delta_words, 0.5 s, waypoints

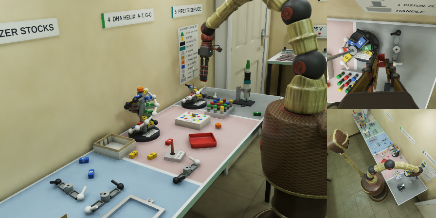R 223 451 1715, -9 99 -9, 46 12 88, 18. Base. Camera 603, -2 35 94, 100 5 0

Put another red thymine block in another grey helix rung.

R left 18 down 80 away 75 tipaway 1 cw 7 close 6 B500500500
